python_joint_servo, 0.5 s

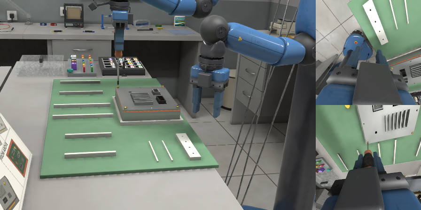R joints -13 33 79 0 -112 -166, 605 -98 1071, 0 0 -100, 3 100 0, 30. L joints 10 -4 111 0 -107 40, 401 270 967, 0 0 -100, 76 -65 0, 50. Torso joints 832. Base. Camera 761 1238 1342, -21 -92 -34, -98 20 5
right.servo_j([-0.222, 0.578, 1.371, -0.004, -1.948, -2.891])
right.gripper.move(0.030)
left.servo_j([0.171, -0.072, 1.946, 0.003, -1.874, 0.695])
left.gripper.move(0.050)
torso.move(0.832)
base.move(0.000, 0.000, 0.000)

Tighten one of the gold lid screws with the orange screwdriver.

right.servo_j([-0.221, 0.574, 1.357, -0.005, -1.926, -2.892])
right.gripper.move(0.000)
